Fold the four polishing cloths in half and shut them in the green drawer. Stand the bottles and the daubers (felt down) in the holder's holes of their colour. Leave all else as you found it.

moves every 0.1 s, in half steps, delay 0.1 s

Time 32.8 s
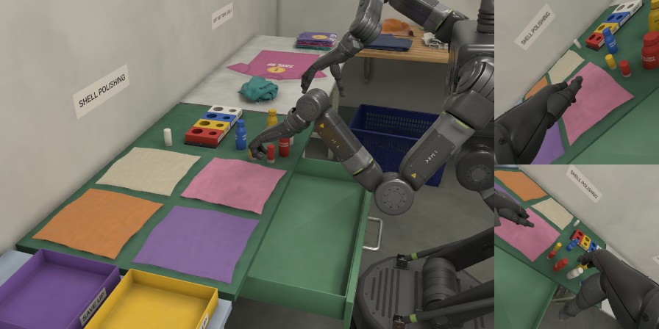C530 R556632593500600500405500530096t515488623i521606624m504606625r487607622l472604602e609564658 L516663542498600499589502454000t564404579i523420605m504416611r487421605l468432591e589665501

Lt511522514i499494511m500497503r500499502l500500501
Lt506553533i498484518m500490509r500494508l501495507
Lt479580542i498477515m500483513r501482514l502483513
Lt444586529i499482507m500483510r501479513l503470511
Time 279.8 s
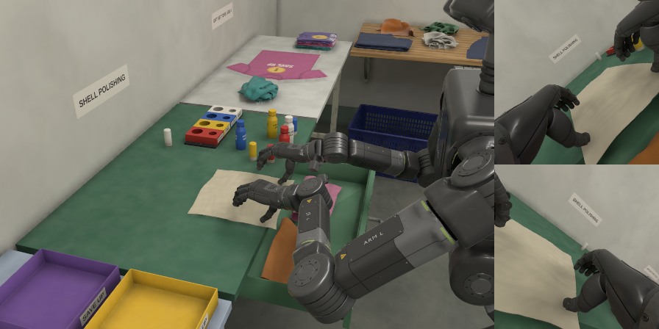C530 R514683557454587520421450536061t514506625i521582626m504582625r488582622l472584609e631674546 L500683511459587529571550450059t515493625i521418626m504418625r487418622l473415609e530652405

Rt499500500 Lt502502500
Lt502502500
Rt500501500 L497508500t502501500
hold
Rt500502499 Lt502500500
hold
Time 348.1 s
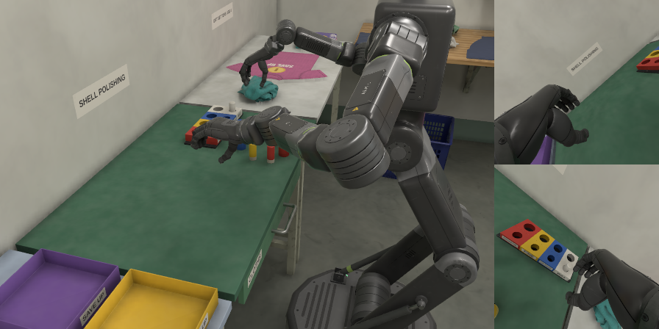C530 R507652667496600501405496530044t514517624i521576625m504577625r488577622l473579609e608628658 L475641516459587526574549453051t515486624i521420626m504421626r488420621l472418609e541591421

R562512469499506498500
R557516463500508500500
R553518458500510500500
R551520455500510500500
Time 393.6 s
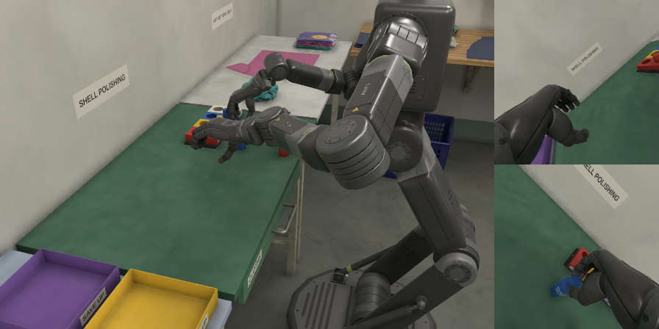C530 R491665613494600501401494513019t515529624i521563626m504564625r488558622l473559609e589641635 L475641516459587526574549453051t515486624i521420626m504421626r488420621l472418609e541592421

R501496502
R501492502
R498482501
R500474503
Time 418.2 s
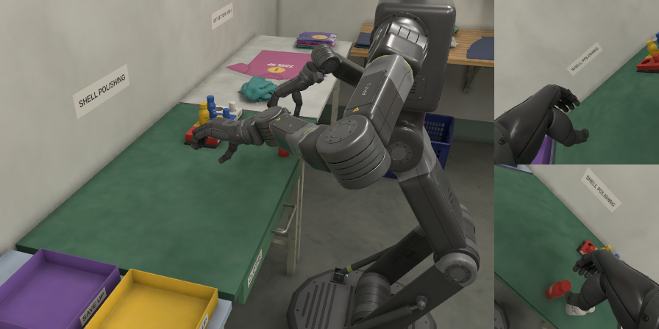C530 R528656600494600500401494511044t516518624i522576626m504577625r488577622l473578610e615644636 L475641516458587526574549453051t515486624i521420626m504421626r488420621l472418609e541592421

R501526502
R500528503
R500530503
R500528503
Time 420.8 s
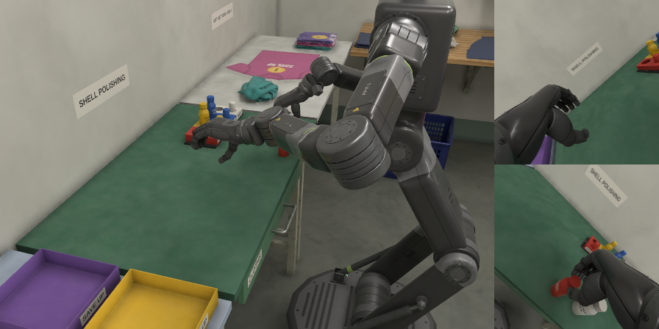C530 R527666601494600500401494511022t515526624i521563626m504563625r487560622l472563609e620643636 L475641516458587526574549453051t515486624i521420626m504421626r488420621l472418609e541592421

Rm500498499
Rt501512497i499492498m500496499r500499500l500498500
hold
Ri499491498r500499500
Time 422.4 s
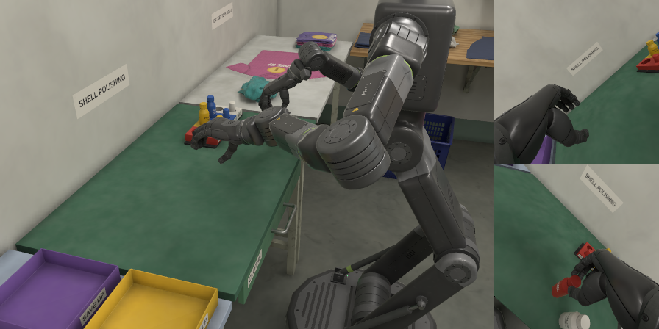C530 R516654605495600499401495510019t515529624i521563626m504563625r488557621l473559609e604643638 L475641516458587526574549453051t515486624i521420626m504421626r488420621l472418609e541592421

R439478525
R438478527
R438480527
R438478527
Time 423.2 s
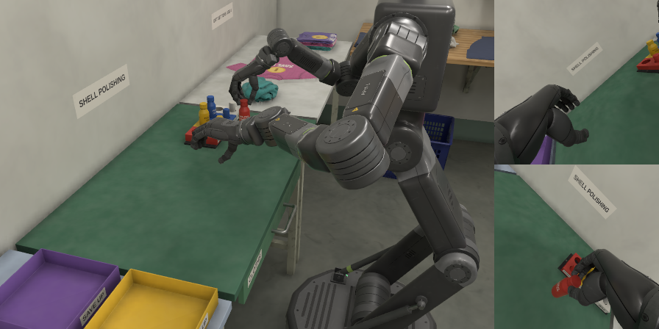C530 R492646615496600499401496510019t515529624i521563626m504563625r488557621l473559609e582637639 L475641516459587526574549453051t515486624i521420626m504421626r488420621l472418609e541592421

R438488527
R436490528
R436490528
R438492527
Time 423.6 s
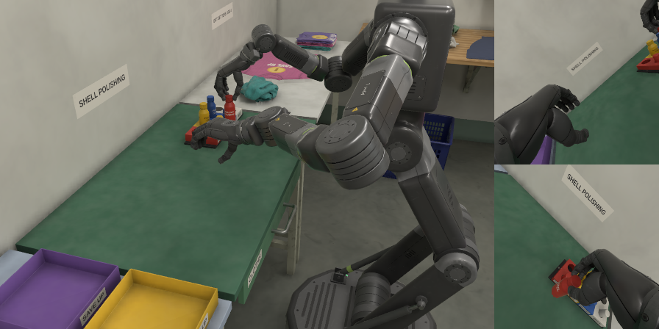C530 R479645620496600499401496510019t515529624i521563626m504563625r488557621l473559609e573633638 L475641516459587526574549453051t515486624i521420626m504421626r488420621l472418609e541592421

R439494528
R438496527
R436496528
R438498527
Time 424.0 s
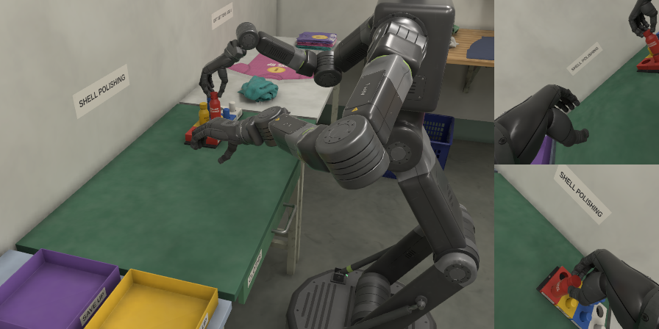C530 R466644625496600499401496510019t515529624i521563626m504563625r488557621l473559609e564627637 L475641516459587526574549453051t515486624i521420626m504421626r488420621l472418609e541592421

R439500525
R444510525
R451522521
R464534519
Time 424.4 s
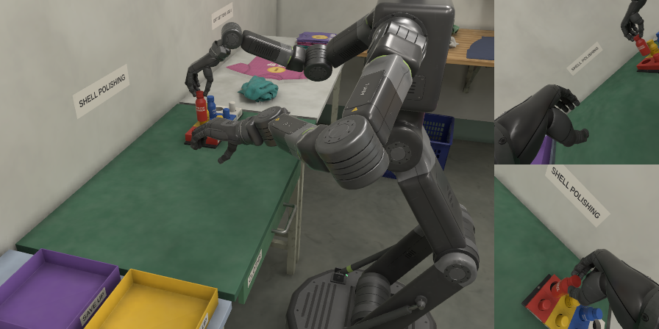C530 R455647630496600499401496510019t515529624i521563626m504563625r488557621l473559609e556621634 L474641516459587526574549453051t515486624i521420626m504421626r488420621l472418609e541592421

R480542510
R492540506
R501534502
R501520502
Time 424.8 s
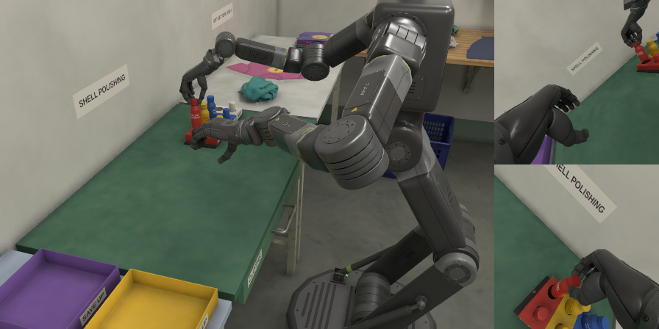C530 R451655631495600499401496510019t515529624i521563626m504563625r488557621l473559609e555622633 L474641516459587526574549453051t515486624i521420626m504421626r488420621l472418609e541592421

R503508500
hold
hold
hold
hold
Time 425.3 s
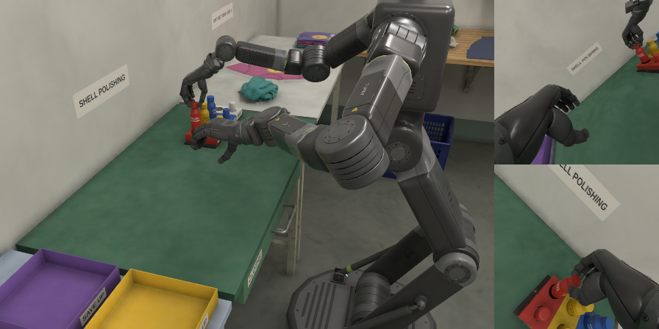C530 R451656631495600499401495510019t515529624i521563626m504563625r488557621l473559609e555622632 L474641516459587526574549453051t515486624i521420626m504421626r488420621l472418609e541592421

hold
hold
hold
hold
R506496501
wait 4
R502498499
R502500499
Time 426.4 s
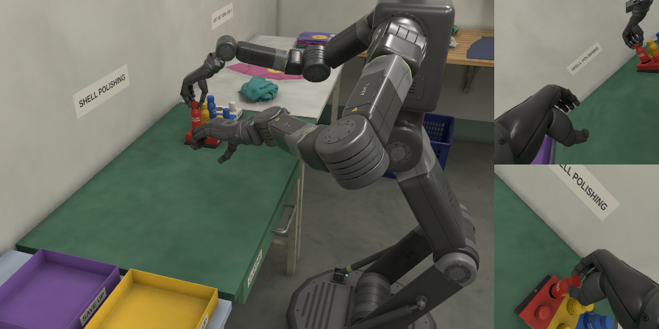C530 R452656631495600499401495510019t515529624i521563626m504563625r488557621l473559609e555622632 L474641516459587526574549453051t515486624i521420626m504421626r488420621l472418609e541592421

R502502499
R503504500
R503504500
R503506500t501515495i500488496
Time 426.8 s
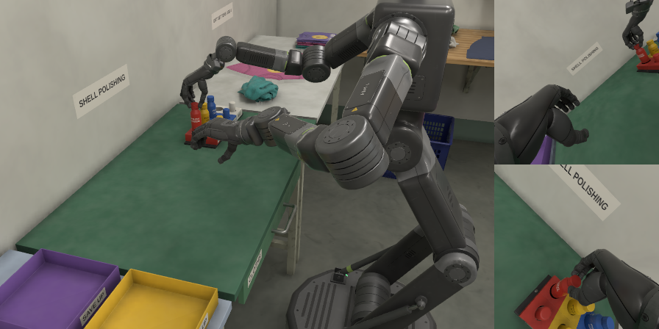C530 R452657631495600499401495510019t515529624i521563626m504563625r488557621l473559609e555623632 L474641516459587526574549453051t515486624i521420626m504421626r488420621l472418609e541592421

R503508500
R504510502
R504512502
R502512503
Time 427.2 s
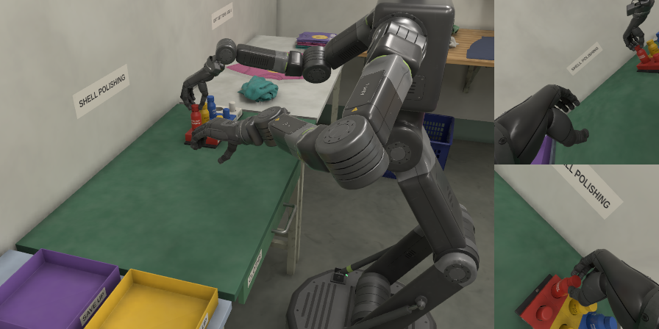C530 R452659631495600499401495510019t514529624i521563626m504563625r488557621l473559609e556623632 L474641516459587526574549453051t515486624i521420626m504421626r488420621l472418609e541592421

R501514502
R501512502
R503512500
R504508502
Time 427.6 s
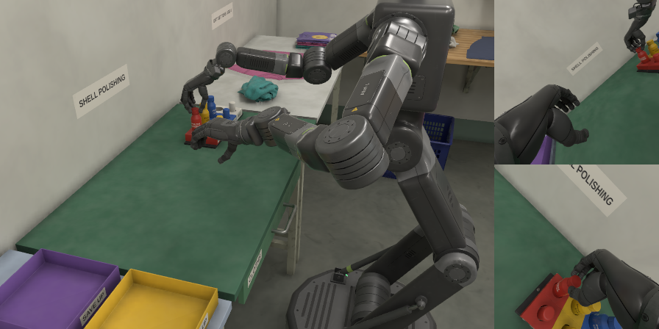C530 R452662631495600499401495510019t514529624i521563626m504563625r488557621l473559609e556624631 L474641516459587526574549453051t515486624i521420626m504421626r488420621l472418609e541592421

R503504500
hold
R501498502
hold
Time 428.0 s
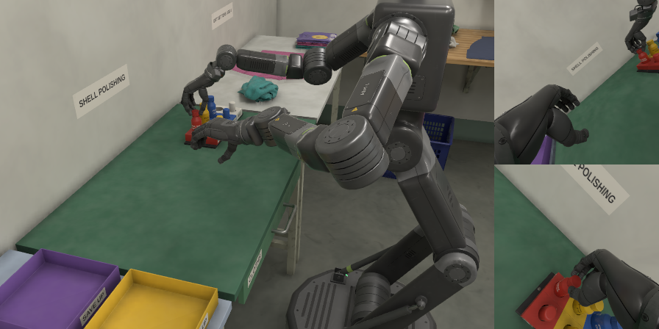C530 R452663631495600499401495510019t514529624i521563626m504563625r488557621l473559609e556624631 L474641516459587526574549453051t515486624i521420626m504421626r488420621l472418609e541592421

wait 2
Rt501508498i499494498m500497499
Rt499500500i500499500m500499500
Rt500499500i500501500m500501500r500501500l500501500
R504498502t500499500i500502500m500502500r500502500l500502500
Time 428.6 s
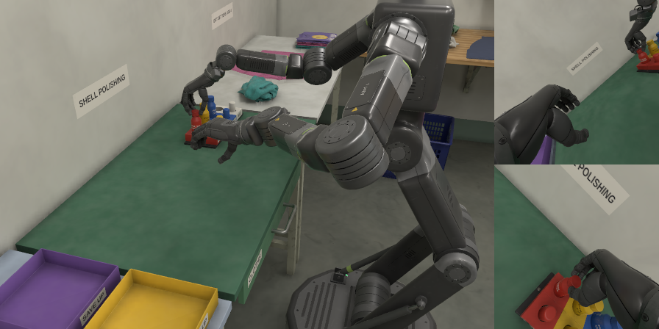C530 R452663631495600499401495510021t514527624i521563626m504563625r488557621l473559609e556624631 L474641516459587526574549453051t515486624i521420626m504421626r488420621l472418609e541592421

Rt500499500i500502500m500503500r500503500l500503500
Rt500498500i500503500m500503500r500504500l500504500
Rt501492500i500509500m500508500r500513500l500512500
Rt501490500i500511499m500510500l501512500
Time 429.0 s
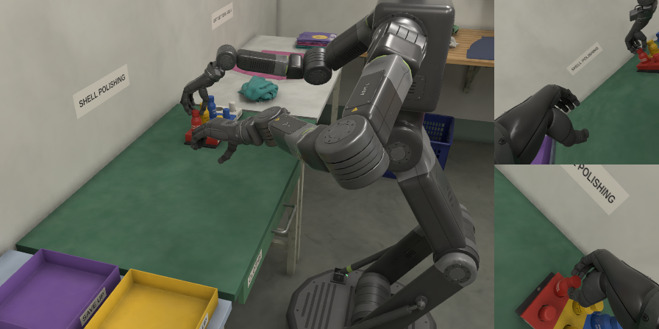C530 R452663631495600499401495510026t514525624i521566626m504567625r488561621l473563609e556624631 L474641516459587526574549453051t515486624i521420626m504421626r488420621l472418609e541592421

Rt501493500r500511500l500511500
Rr500508500l500508500
Rr500505500
hold
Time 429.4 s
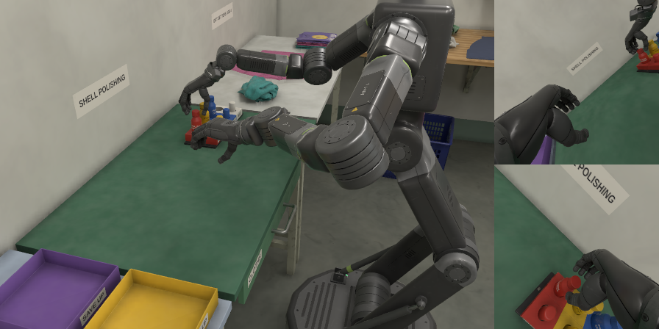C530 R452663631495600499401495510044t515517624i521576625m504576625r487575621l473577610e556624631 L474641516459587526574549453051t515486624i521420626m504421626r488420621l472418609e541592421

hold
hold
R503484500
R503470500
R510454500
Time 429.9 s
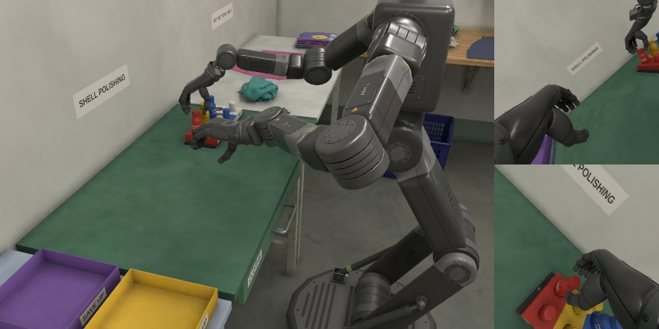C530 R452661631495600499401495510044t515517624i521577625m504576625r487577621l473579610e556624631 L474641516459587526574549453051t515486624i521420626m504421626r488420621l472418609e541592421

R522452499
R544458495503502500500
R564472492
R578484491503504500500
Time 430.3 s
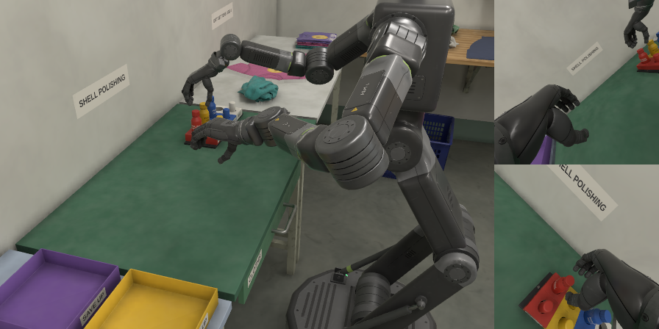C530 R459653630495600500401495511044t515517624i521577625m504576625r487577621l473579610e561626634 L474641516459587526574549453051t515486624i521420626m504421626r488420621l472418609e541592421

R581490492
R583496491500502500500e566530525
R583500491500502500500
R583504491
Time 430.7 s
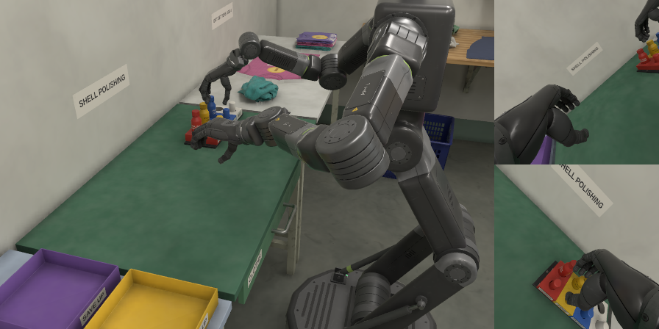C530 R474652628494600501401494513044t515517624i521577625m504576625r487577621l473579610e574633639 L475641516459587526574549453051t515486624i521420626m504421626r488420621l472418609e541592421

R582504493
R582504493499502498500
R581504492
R581504492
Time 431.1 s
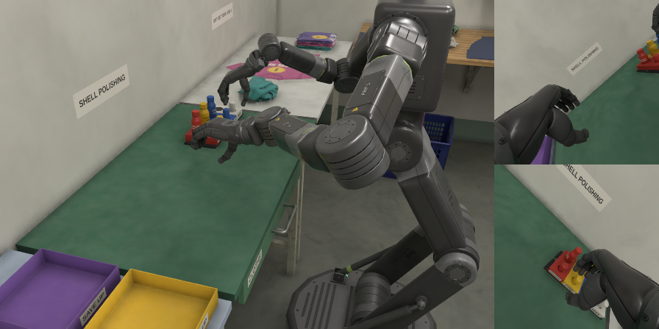C530 R490653626494600501401494514044t515517624i521577625m504576625r487577621l473579610e587637642 L475641516459587526574549453051t515486624i521420626m504421626r488420621l472418609e541592421

R581504492500502500500
R581504492
R581504492
R580504493499502498500
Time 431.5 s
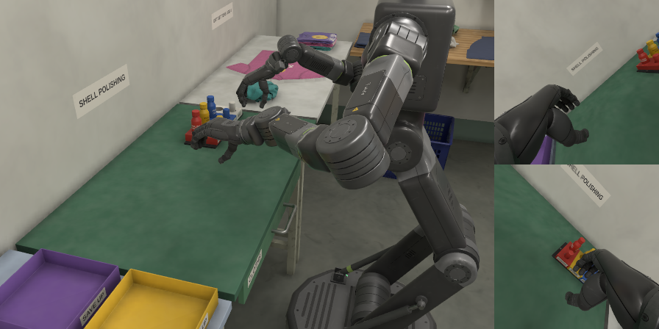C530 R506654624493600502401493515044t515517624i521577625m504576625r487577621l473579610e601639644 L475641516459587526574549453051t515486624i521420626m504421626r488420621l472418609e541592421

R581504492
R580504493
R578504491500502500500
R571504492
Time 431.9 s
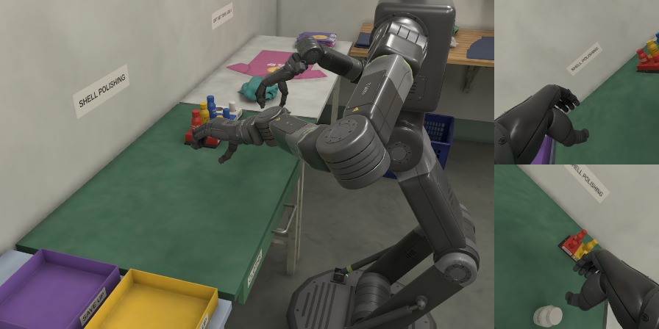C530 R522655622494600501402493516044t515517624i521577625m504576625r487577621l473579610e616638645 L475641516458587526574549453051t515486624i521420626m504421626r488420621l472418609e541592421

R562504493
R549502496
R536504498
R517510500
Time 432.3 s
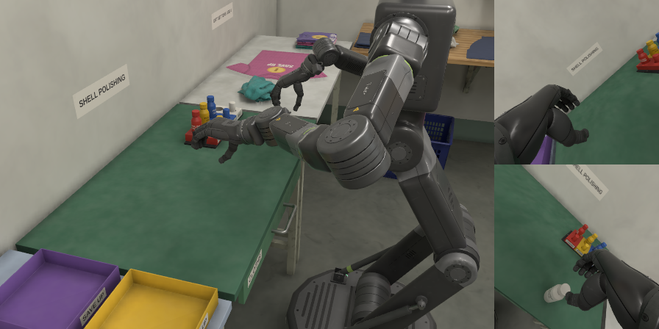C530 R532656621493600501402493517044t515517624i521577625m504576625r487577621l473579610e627636645 L475641516458587526574549453051t515486624i521420626m504421626r488420621l472418609e541592421

R506520501
R498528501
R498530501
R500528503
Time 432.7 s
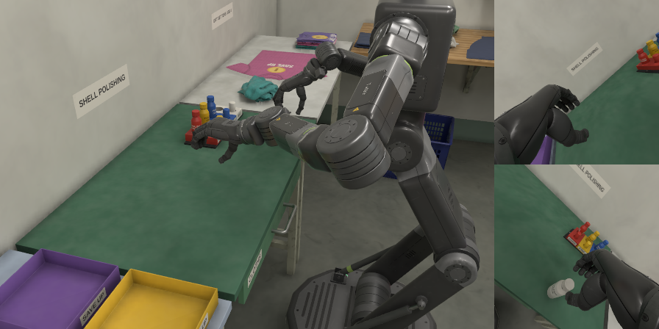C530 R533660621494600501402494517044t515517624i521577625m504576625r487577621l473579610e630636644 L475641516458587526574549453051t515486624i521420626m504421626r488420621l472418609e541592421

R500526500
R500522500
R498516501
R498508501
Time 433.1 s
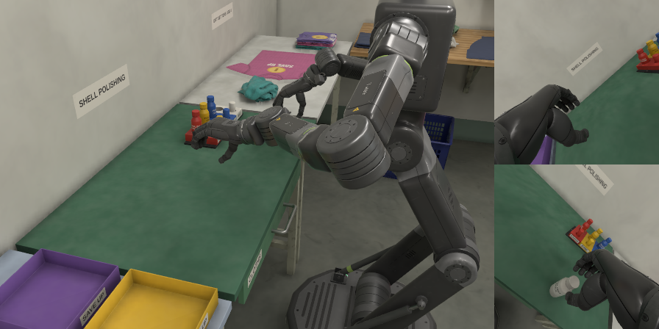C530 R533665621494600501402494517044t515517624i521577625m504576625r487577621l473579610e632636643 L475641516458587526574549453051t515486624i521420626m504421626r488420621l472418609e541592421

R498504501
hold
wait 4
R496500501
hold
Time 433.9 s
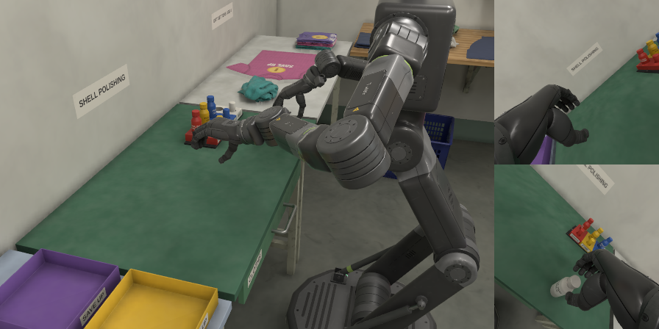C530 R533665621494600501402494517044t515517624i521577625m504576625r487577621l473579610e632636643 L475641516458587526574549453051t515486624i521420626m504421626r488420621l472418609e541592421

hold
hold
Rt500503500i500498500m500497500r500497500
Rt500509500i500492500m500492500r500492500l499494500
Rt500512500i500489500m500488500r500488500l499490500
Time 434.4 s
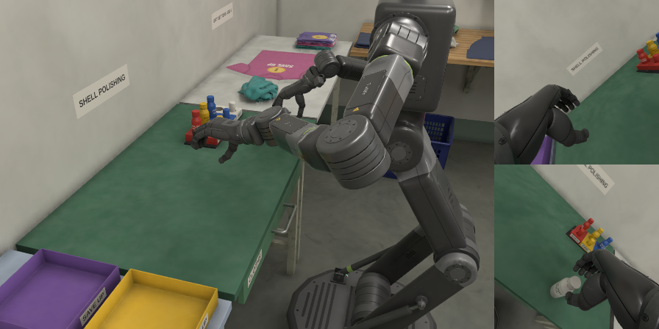C530 R532665621494600501402494517042t515518624i521576625m504575625r488575621l473579610e631637643 L475641516458587526574549453051t515486624i521420626m504421626r488420621l472418609e541592421

Rt500511500i500489500m500488500r500488500l500490500
Rt501500500i499500500m501499500r500495500l500493500
Rt501505498i499498499m501499499r500496500l500494500
Rt501512496i499496498m501498498
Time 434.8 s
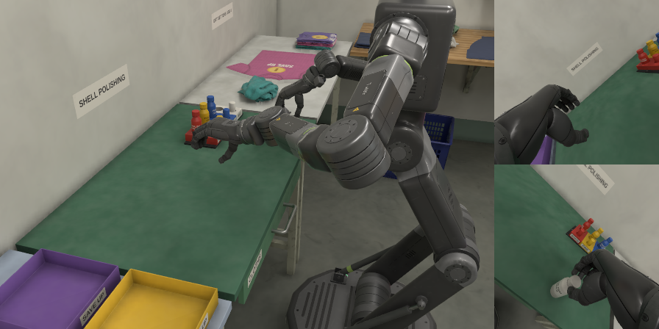C530 R532665621494600501402494517024t515527624i521567625m504566626r487563622l472567610e631637643 L475641516458587526574549453051t515486624i521420626m504421626r488420621l472418609e541592421

Rt501517495i500491498m500495498l500497499
Rt500512497i500493499m500495499r500499500l500498499
Rt500508498i500494499r500499500
hold
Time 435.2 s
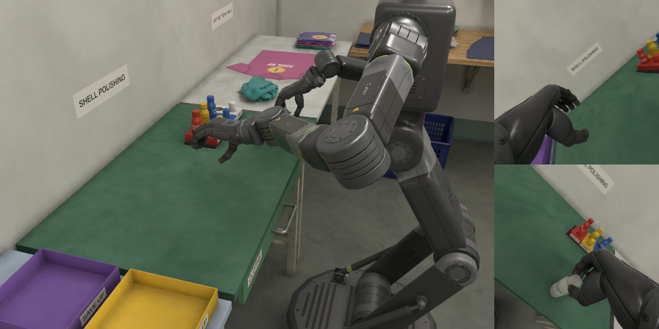C530 R532665621494600501402494517020t516530623i521566625m504565625r487561622l472563609e631637643 L475641516458587526574549453051t515486624i521420626m504421626r488420621l472418609e541592421

Rt500508498
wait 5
R500498503
R500490503500502500500
R498478504501502502500
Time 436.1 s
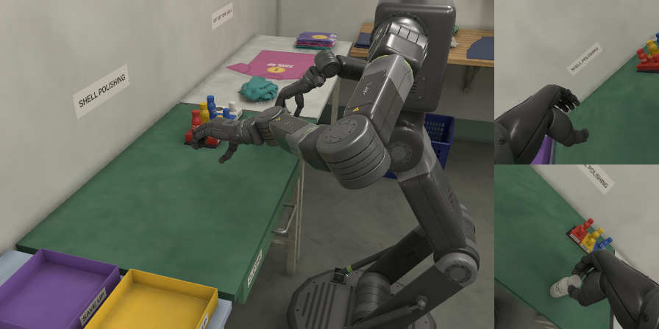C530 R533665621494600501402494517020t516530624i521565625m504565625r487561622l472563609e631637643 L475641516458587526574549453051t515486624i521420626m504421626r488420621l472418609e541592421

R491466512
R482460523501500502500
R471458534t500510498i500494499r500499500l500499500
R464462542t501512497i500493498m500495498
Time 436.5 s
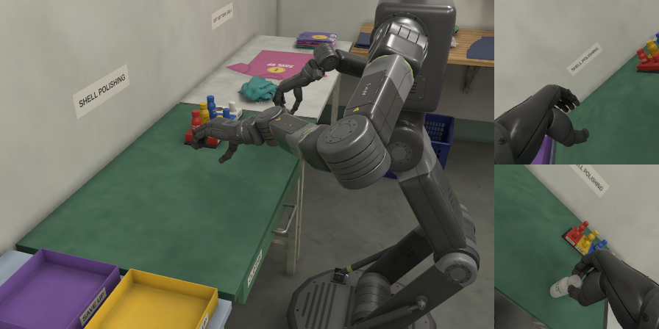C530 R530658624493600502402492518020t516530624i521565625m504565625r487560622l472563609e627636646 L475641516458587526574549453051t515486624i521420626m504421626r488420621l472418609e541592421

R459466548t501514496i500492498m500494498
R457472549t501515496
R455476551i499491498l500499500
R455480551500502500500m500493498
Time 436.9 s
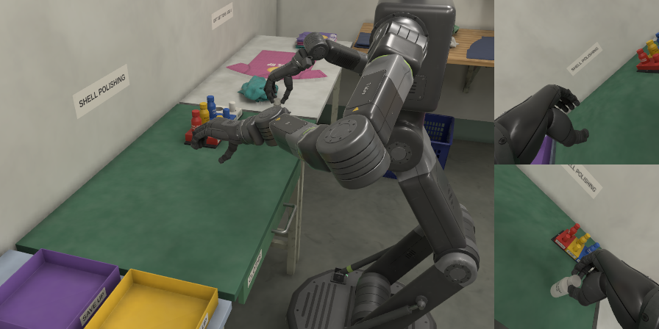C530 R522653633493600502402493518019t516531624i521565625m504565625r488560622l473562609e619633651 L475641516458587526574549453051t515486624i521420626m504421626r488420621l472418609e541592421

R454480552
R454482552
R454482552500502503500
R454482552
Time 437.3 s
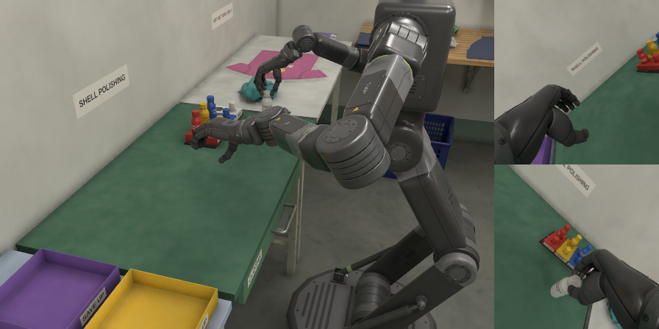C530 R513649644493600502402493519019t516530624i521565625m503564626r488560622l473561609e612631655 L475641516458587526574549453051t515486624i521420626m504421626r488420621l472418609e541592421

R454482552
R454482552
R454486552
R453488550500502500500
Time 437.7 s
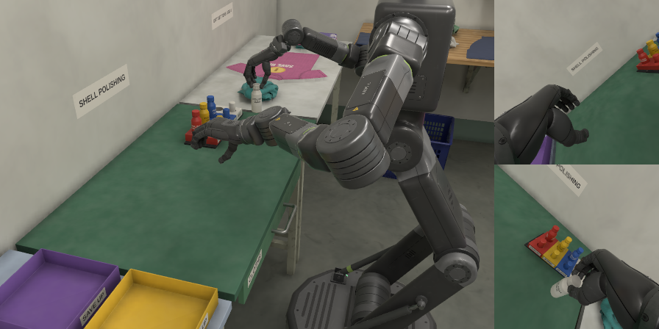C530 R504646654492600502402492519019t516530624i521565625m503564626r488560622l473561609e604628657 L475641516458587526574549453051t515486624i521420626m504421626r488420621l472418609e541592421

R451490549
R450490550
R450492550501502502500
R450492547
